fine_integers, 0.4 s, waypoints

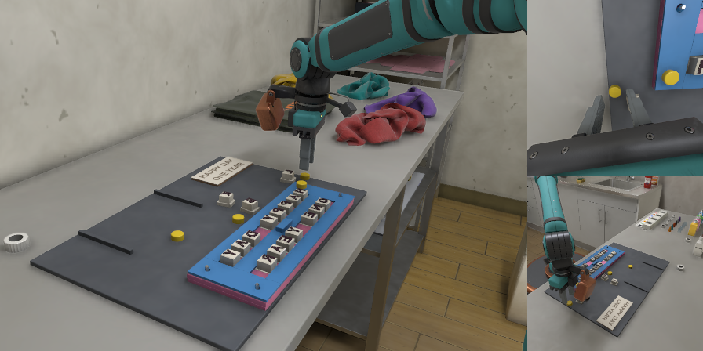R 673 -280 52, 0 0 -100, -39 92 0, 36. Camera 117 527 437, 59 -70 -40, -75 -66 4
67299,-27979,5163,6242,-30784,17,3595

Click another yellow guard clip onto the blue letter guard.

67444,-28073,2136,6237,-30791,40,3595
